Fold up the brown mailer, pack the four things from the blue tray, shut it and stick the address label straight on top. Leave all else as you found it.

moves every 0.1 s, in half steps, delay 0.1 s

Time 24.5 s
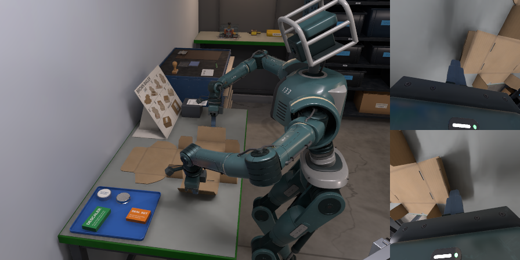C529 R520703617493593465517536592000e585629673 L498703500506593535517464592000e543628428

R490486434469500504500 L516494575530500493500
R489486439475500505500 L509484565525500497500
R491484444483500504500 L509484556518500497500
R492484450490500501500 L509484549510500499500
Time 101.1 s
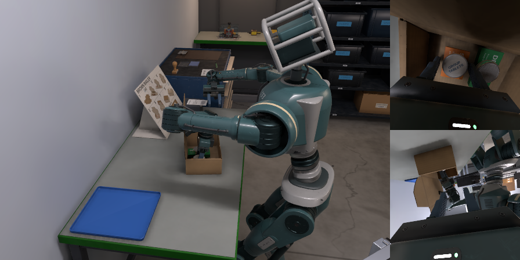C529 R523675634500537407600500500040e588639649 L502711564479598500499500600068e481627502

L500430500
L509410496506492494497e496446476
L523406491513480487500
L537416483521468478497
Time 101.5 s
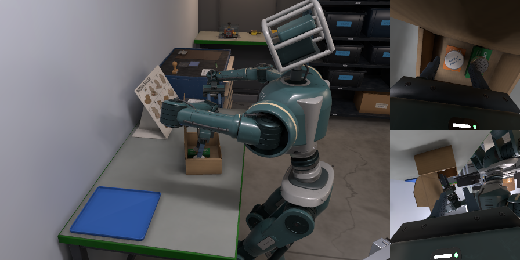C529 R523675634500537407600500500040e588639649 L504695564482598502495497600065e480617496

L550432477531454470500
L552450478531452470497
L539468484522464476500
L524482492514480485497
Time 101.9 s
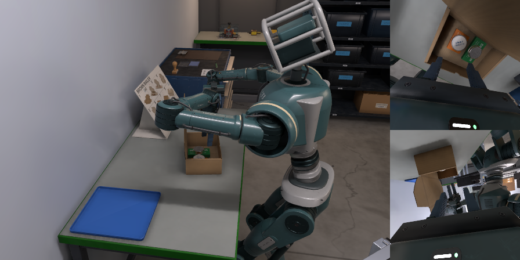C529 R523675633500537407600500500040e588639649 L513681559498598520462481591059e478616481

L509494496507492493500
L503500499501498498497
hold
L500500500500500500497
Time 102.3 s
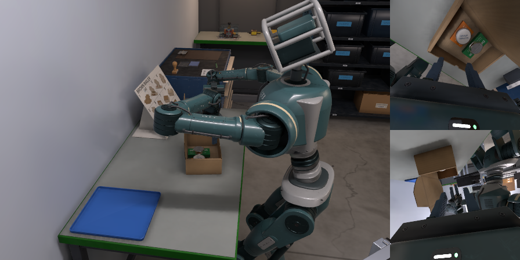C529 R523675633500537407600500500040e588639649 L515680559502597524456479587053e478617479

hold
L500500500500500500497
B500499501
B499496505
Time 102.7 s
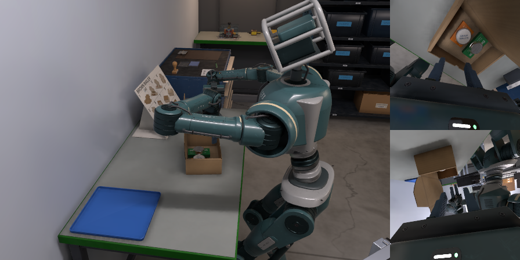C529 R523675633500537407600500500040e588639649 L515680559502597524456479587047e478617479

B498491511
B496486517
B495481522
B494477527
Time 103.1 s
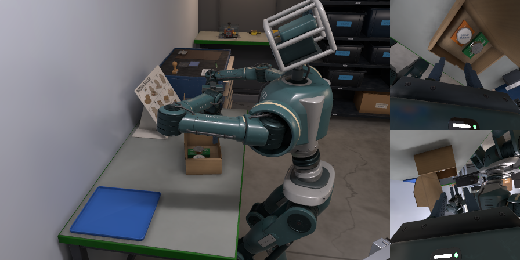C529 R522675634503537407600500503040e586639652 L517680559501597524453479586047e481617479

B493474532
B493470536
B492467539
B492465542
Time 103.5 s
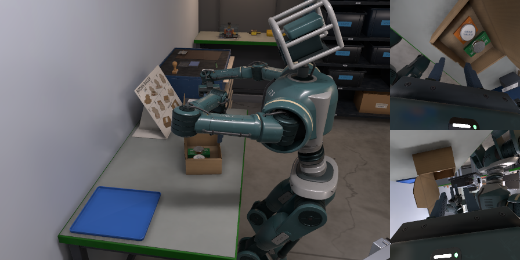C529 R519675636513538408599500514040e580639662 L522680560498597524444479580047e497617477

B492464543
B492463545
B491463545
B491463544
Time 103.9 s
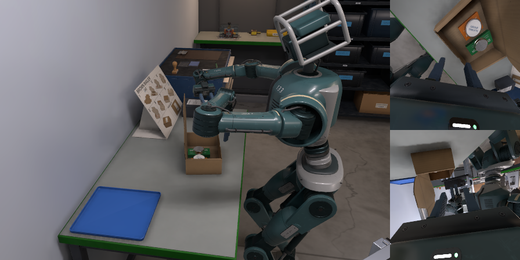C529 R516675637524537410597500526040e574639669 L527680563496597524435479573047e510617476

B491464543
B492466541
B493469538
B493471535
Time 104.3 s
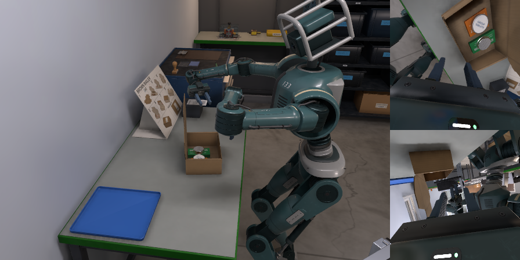C529 R511675638536537415592500539040e563639679 L533680566492597523425479563047e531617479

B494474531
B495479526
B496483521
B497488515
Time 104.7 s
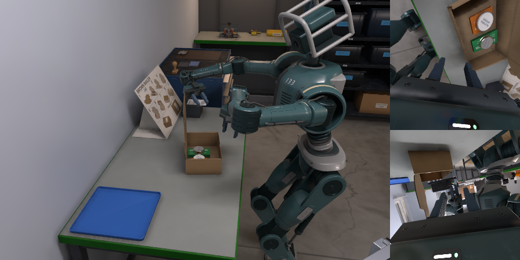C529 R508675639544537418588500548040e557639683 L536680569490597522420479556047e541617481

B498493508
hold
hold
R498500499500502500503 L498500496502498501496
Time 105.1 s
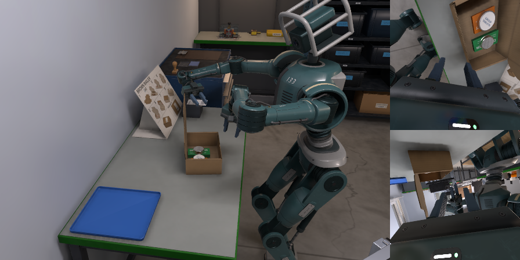C529 R508675639546537419587500549040e556639684 L537680569490597522419479554047e543617482

R496500500500512500500 L490498486507492500500
R488498500501524498500 L478496472515482498500
R478496500503546499500 L457494449529468499500
R469494500503564499500 L439492428540454500500
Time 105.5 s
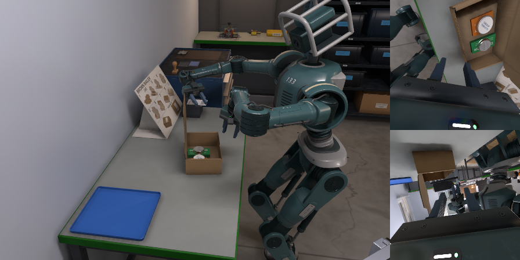C529 R506675638535538414593500538043e562638690 L533679565488595529414475544043e550620470

R465492499503576499500 L431490415548446500500
R463494498504580498500 L424488411550442499500
R460494500504582498500 L419488408550440499500
R460496500503582499500 L420488409550442499500
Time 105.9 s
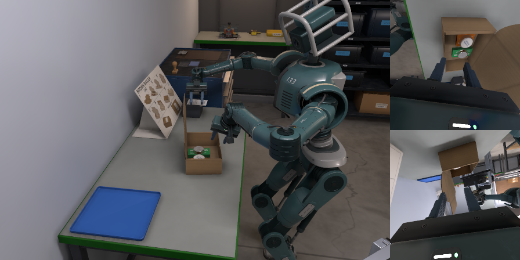C529 R498674638484540410598499482043e581635702 L517677546472580552405469495043e573628449

R463496498504576500500 L429490414548446500500
R468498498504568498500 L434490422543450499500
R469498497503554499500e510474506 L440492431538456500500
R470496491500536500500 L448492441532464502500
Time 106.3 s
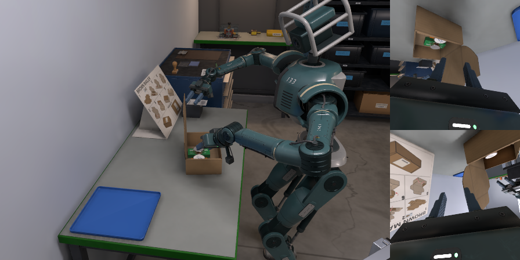C529 R491673638441543432576499434043e589631705 L502675528449561561416480450043e586631443

R471498482500526500500 L454492449529468499500
R472500480500520500500 L454494454527468498500
R468496472500512500500 L449496468524472499500
R463498465e443466473 L444496483522476500500e477498509
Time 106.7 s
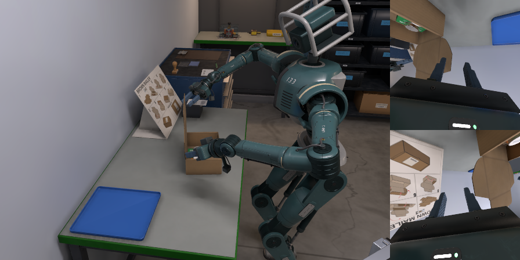C529 R485673635430543443563500423043e584625704 L493674518436549559429492430043e589632442

R466500469e456496479 L444496507513484501500e480494506
R476504478e474516488 L448498529504492500500e451510521
R488500490e489514495 L462500533e457512520
Re495504497 L476500523
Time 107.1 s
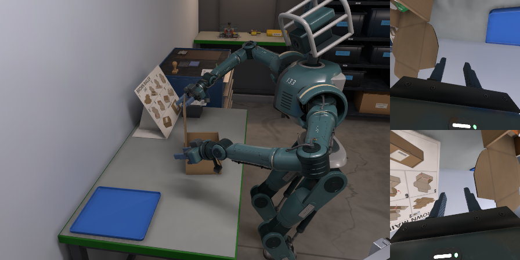C529 R478672628429543444562500422043e575623699 L481673519429543556438500421043e581633445

L488500511
R501498498
hold
R500502500
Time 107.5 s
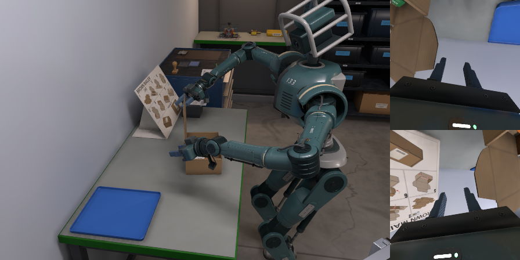C529 R478672628429543444562500421043e574623699 L478673523429543555438500421043e577635448

hold
hold
R500500486 L495500511
R502500475 L496502521
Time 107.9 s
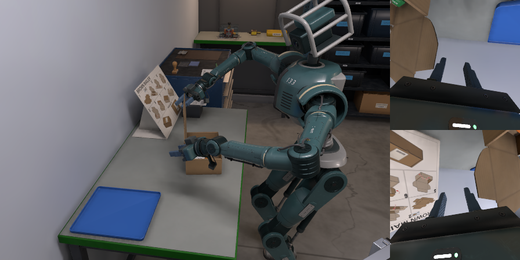C529 R478672626429543444562500421043e574624699 L477673523429543555438500421043e576635448

R515502476 L511502524
R532500480 L529500521
R540498483 L539498518
R540498478499498502500 L542498524502504501500
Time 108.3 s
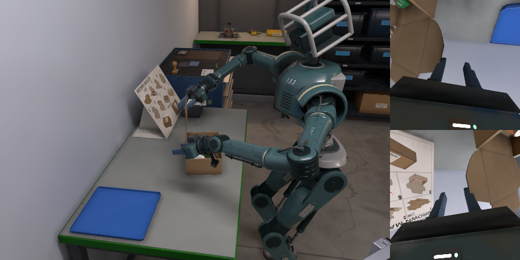C529 R483673623429544445561500421042e577630701 L482674527429544555439500421041e578637447

R538496470497492501500 L539498532502510501500
R536498466497484501503 L534500536502516501503
R523502472500482500500 L523502527501516498500e494480501
R514502478500484500500 L511502519501514498500e489472502
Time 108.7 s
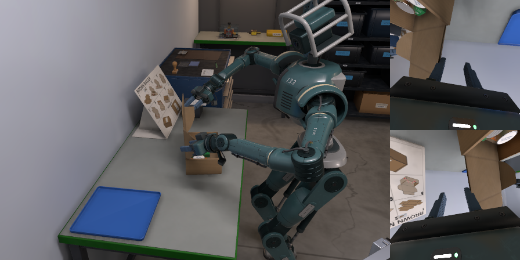C529 R490673617434543439568500426045e578629701 L489673532434543561432500427044e579636446

R511500479498484499500 L506500516500514500500e485474505
R507500485500486500500 L506500516500514500500e487480501
R499500494502490501500e487474491 L506500513500512500500e492490502
R500500493502490501504e501520503 L505500515500512500505e492496502
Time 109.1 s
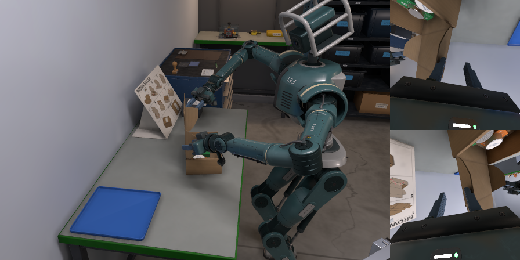C529 R491673615439543433574500433045e575621699 L490673535439543567426500433044e578632447

R503500488500482500500 L504500517500518500500e492512505
R501498484500476500500 L498498518500524500500e491528506
R496498483500474500506 L495498518500526500505e485536512
R494498480500470500500 L493498522500530500500
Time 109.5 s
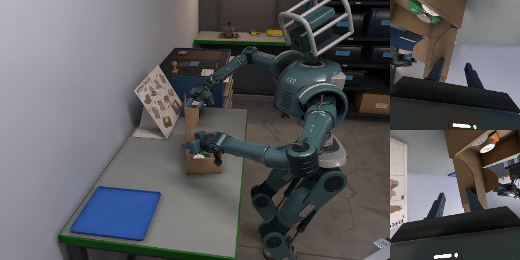C529 R491673612451544424584500446054e575632699 L491674538451544576416500446054e575636449

R491498477499466502503 L490500522500536500503
R490498475499462502500 L489498524502538501500
R491498473497460501500 L491498525502540501500
R495498471500460500500 L493498529502540501500
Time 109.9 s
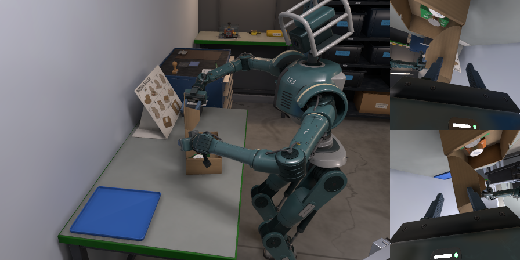C529 R489672607474543414596500471057e567639693 L489673543474543586404500471057e567643455

R497500467500462500490 L497500534500540500490
R503500466501466503500e455504459 L502500534499534502500
R509502468501472506476 L506500535498528506481
R513502468502482511500 L511504531498518511500
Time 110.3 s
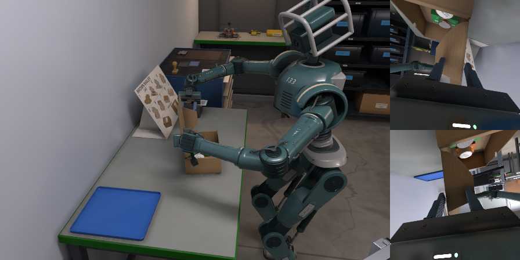C529 R490672600496543410600502497040e557641685 L489673550497543590400498497038e558646464

R515504469501494517481 L513504527499506516483
R517504473499500523500 L518504528499502523500
R520506477501502529490 L520506525500500531490
R521508482500502533490 L520508520498500532490
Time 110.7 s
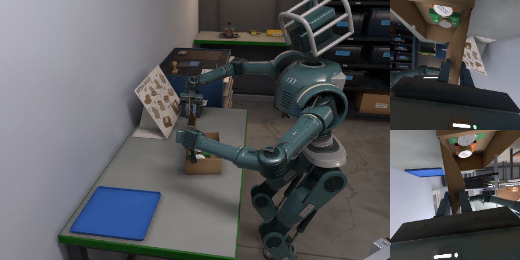C529 R493673595494542410599515500017e558642685 L492674555494542590401485501018e558647464

R523508486499500535492 L523510517500500533492
R523510491496498533500 L523510512505500534500
R523510493491498532497 L523510508510502533500
R516506494489498524500 L516508508509502523500
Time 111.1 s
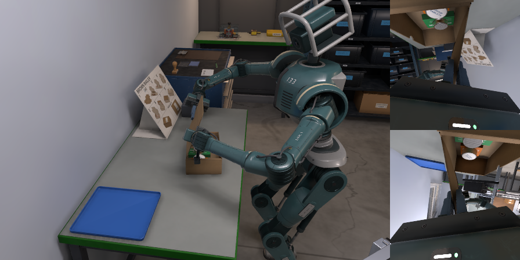C529 R498675593485538409592539501008e563645689 L497675557484538591408461501008e564650460

L507502507505500510497
hold
hold
R510506495489498517500 L512506508509504515500
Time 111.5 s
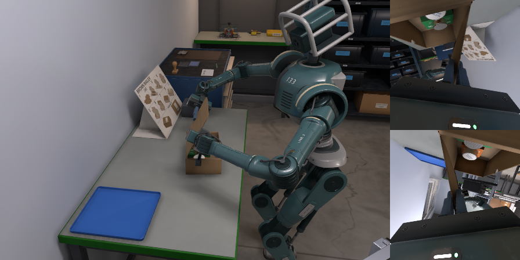C529 R499675593484535408589546501007e566648691 L499676557483535592411454501008e567653458

R522512495482494531500 L523512508517510532500
R527514496481492538500 L528516508520510536500
R524514496482490536500 L526516507518512535500
R521516497481490533500e524548492 L525516506516512534500e526546512
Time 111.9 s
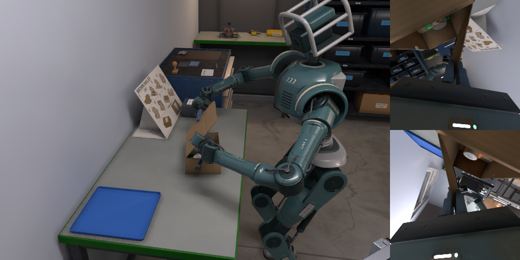C529 R505678593484521404575566502008e572657691 L504679557483520596425434501008e574662459

R520518498482490531500e521542490 L523518505516512531512e522540514
R514512497489494524500 L518514502511510524500
R509508496495498516500 L509510496506504513518
R507506497495498511500 L506508480502500508500
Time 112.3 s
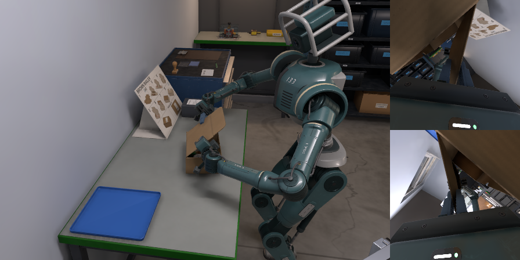C529 R508681592486513402562578501007e576662690 L508682557487511598438422500028e577668461

R507506497496500510500 L506510461501500510500
R506508499496500510500 L506510442501500510500
R506506499496500510500 L504502431499500509471
R503504499 L502486442489504510500
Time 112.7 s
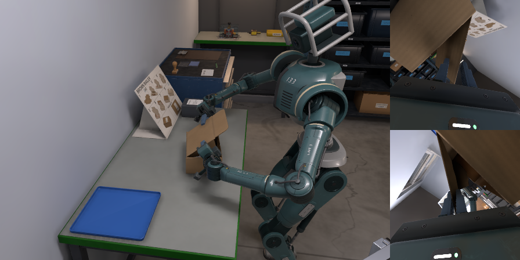C529 R509683592485511402557582501007e577665689 L509684546486510598444417500024e583667457

L502466463475510513500
L508448491457516520500
L515438514442520524500
L523440543434522529500
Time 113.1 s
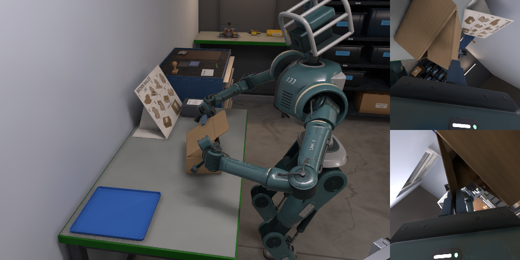C529 R509683592485511402556583501007e577665689 L510675542492532594455414525000e581658453

L528448568431522530500
L528462579437520528500
L526476583442518527500e404448562
L525490587450516523500e405448575
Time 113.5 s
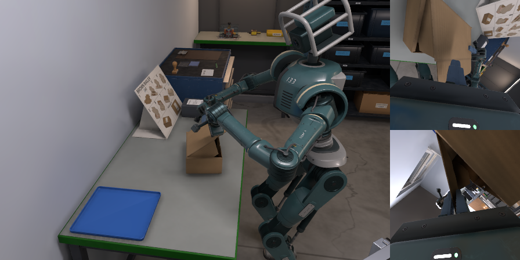C529 R509683592485511402556583501007e577665689 L516665559494575566483434573000e560642461

L526500590455514521500e408454596
L525506592459514519500e416458610
L524506589460514517500
L519506571467510515500
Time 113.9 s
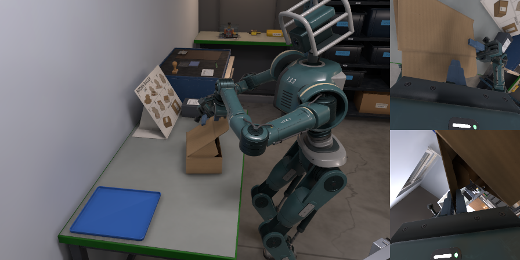C529 R509683592485511402556583501007e577665689 L522665579487591540500460591000e542632484

L514504552476508511500
L508502524490504505500
hold
hold
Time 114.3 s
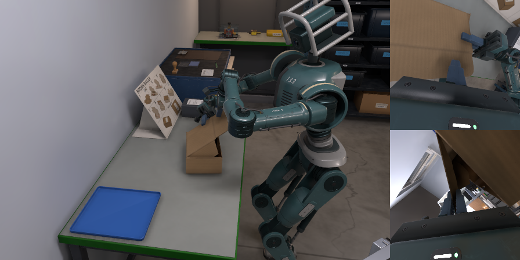C529 R509683592485511402556583501007e577665689 L524666586484594530506470595000e537628494

hold
hold
L518522495
L534544488
